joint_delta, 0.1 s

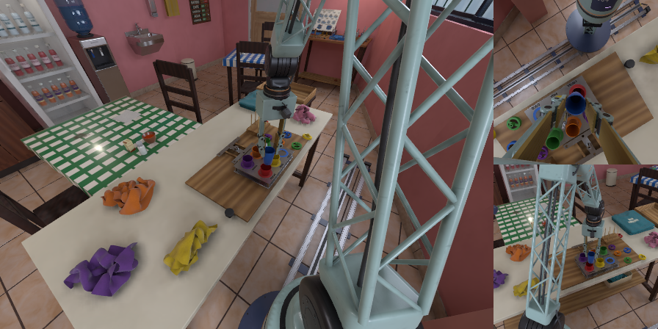R joints 15 21 124 2 36 -10, 589 -140 186, -1 2 -100, 11 99 2, 47. Torso joints 67. Base. Head -22 44. Camera 56 179 700, 66 -27 -70, -38 -93 0

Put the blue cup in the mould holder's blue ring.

R527523456481513489491 B500500500 E501500
